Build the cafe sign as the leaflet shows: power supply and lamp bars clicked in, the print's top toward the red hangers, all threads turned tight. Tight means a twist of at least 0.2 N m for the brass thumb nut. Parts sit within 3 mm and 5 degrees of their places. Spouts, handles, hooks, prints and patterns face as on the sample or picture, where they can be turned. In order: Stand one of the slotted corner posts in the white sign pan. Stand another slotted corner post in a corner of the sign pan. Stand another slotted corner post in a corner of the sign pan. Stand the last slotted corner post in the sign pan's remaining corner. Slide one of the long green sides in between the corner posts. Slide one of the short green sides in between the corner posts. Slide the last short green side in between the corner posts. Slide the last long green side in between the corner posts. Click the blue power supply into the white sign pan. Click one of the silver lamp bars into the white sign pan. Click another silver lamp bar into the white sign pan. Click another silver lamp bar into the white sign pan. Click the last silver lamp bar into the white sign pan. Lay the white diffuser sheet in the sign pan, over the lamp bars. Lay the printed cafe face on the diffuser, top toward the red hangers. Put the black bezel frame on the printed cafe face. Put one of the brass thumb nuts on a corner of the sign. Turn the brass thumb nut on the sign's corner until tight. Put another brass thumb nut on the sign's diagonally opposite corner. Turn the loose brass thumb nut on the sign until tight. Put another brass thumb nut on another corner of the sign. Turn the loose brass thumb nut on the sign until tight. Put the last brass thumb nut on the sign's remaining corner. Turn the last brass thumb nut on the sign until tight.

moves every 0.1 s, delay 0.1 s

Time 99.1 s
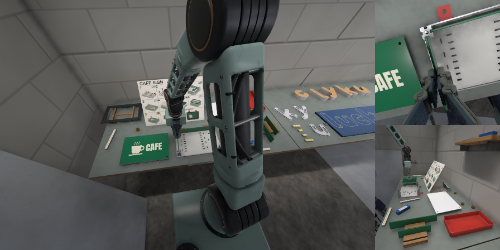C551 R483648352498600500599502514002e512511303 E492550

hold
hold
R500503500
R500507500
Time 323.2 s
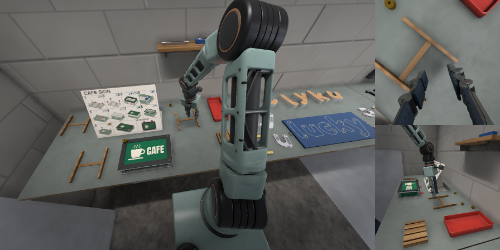C551 R505646391509597521593499462041e527519318 E492550

R502503531505482499500e513511512
R502503530505482499500e516512512
R502503531505482500500
R502503530505482500500
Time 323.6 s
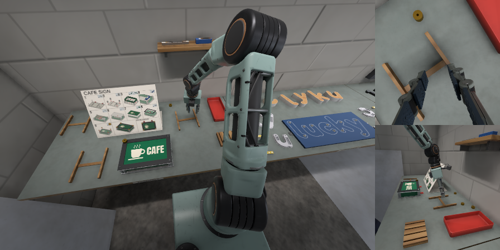C551 R506647404504596529599499489041e532524323 E492550

R503504531506481500500
R502504531505481501500
R502504530505482502500
R502505531505482502500
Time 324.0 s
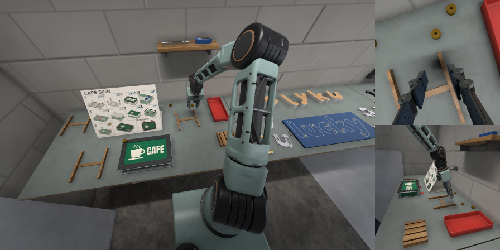C551 R507648418495593535599499517041e541531329 E492550

R501506530505482502500
R502506530505482502500
R502507530505482502500
R502509527504483502500
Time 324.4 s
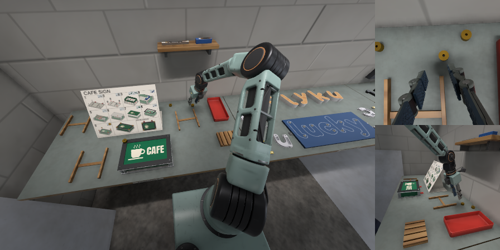C551 R508651431483591538591500542041e552543335 E492550

R502511523504486502500
R502510516503490502500
R501509509502494501500
R500506504
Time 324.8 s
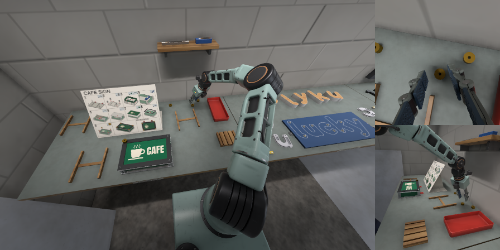C551 R509655440472589537580500561041e560558340 E492550

hold
hold
hold
R499505500500500501500
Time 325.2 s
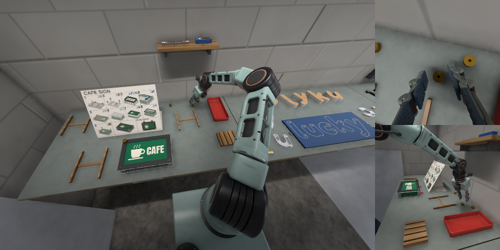C551 R509656442471588538578499562041e560560341 E492550

R498510499
R499515500
R499516500
R500515500
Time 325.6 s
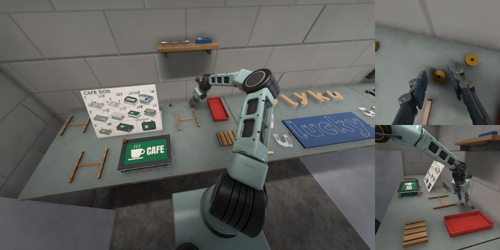C551 R508660442470588538578500562041e560563341 E492550

R500511500
R500505500
hold
hold
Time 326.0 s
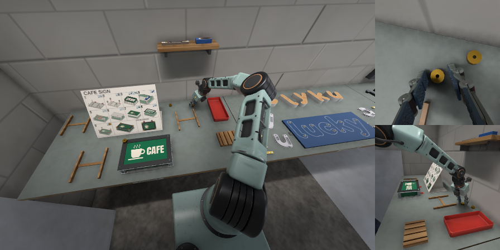C551 R508665442470588538578500562041e560565342 E492550

R500500500500500500460
hold
hold
hold
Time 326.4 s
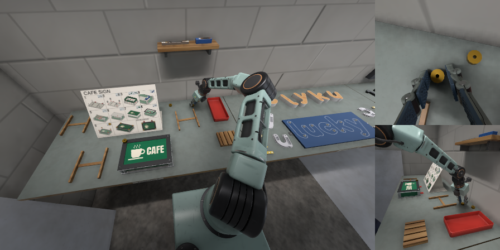C551 R508665441470588538578500562028e560565342 E492550

hold
hold
hold
hold
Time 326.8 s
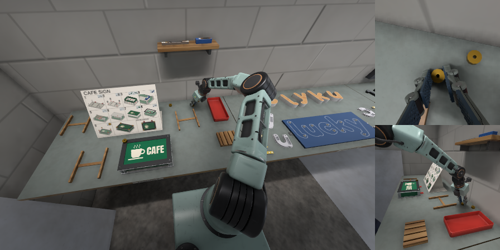C551 R508665441470588538578500562024e560565342 E492550

R499493497500499500500
R497485492500497500500
R494477480500493500500e515484488
R491475466500488500500e521481484
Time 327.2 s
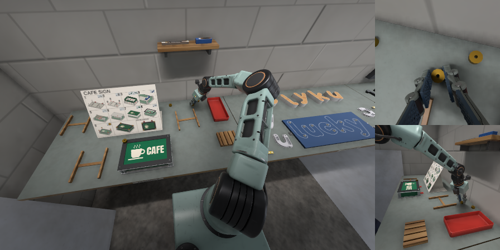C551 R507661439469588537576500565024e561563341 E492550

R489476457500483501500e523479480
R486480451499481501500e523483479
R485484448499480500500e523487480
R485486447499480500500e522491481
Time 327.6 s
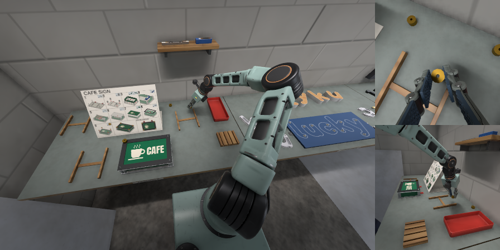C551 R502652420461588529559500581024e570554333 E492550

R485488448499480500500
R485490447499479501500
R485491447500479501500
R485492447500480500500
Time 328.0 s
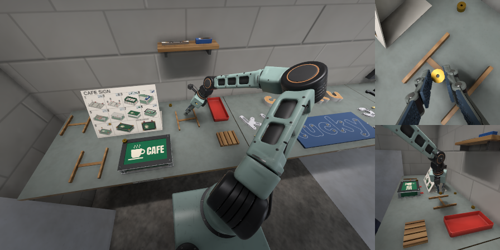C551 R496647397455588516533499595024e578549325 E492550

R485493447499480500500
R485494449499480500500e511502491
R485495448499480501500
R485495447499480501500
